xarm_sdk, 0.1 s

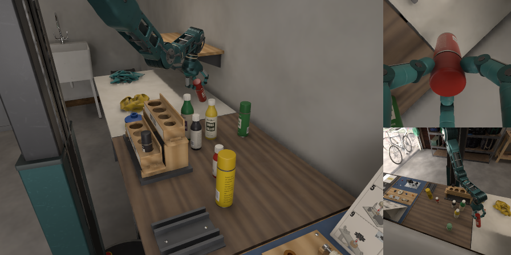R 468 423 209, 35 40 -85, 75 42 51, 36, tips 0 -26 151, 23 13 151, -23 13 152. Base. Camera 112 -741 619, 24 85 -47, 96 -28 -1
arm.set_servo_cartesian([468.4, 423.0, 209.2, 149.1, -8.4, 124.5])
arm.set_gripper_position(207)
arm.move_thumb(0.0, -25.7, 151.4)
arm.move_index(23.0, 13.3, 151.4)
arm.move_middle(-23.0, 13.3, 151.5)
base.move(0.0, 0.0, 0.0)

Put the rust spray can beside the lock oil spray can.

arm.set_servo_cartesian([466.0, 422.9, 210.9, 148.8, -8.4, 124.6])
arm.set_gripper_position(122)
arm.move_thumb(0.0, -6.2, 142.6)
arm.move_index(-3.0, -2.7, 136.4)
arm.move_middle(2.8, -1.6, 136.3)
base.move(-48.2, 0.0, 0.0)
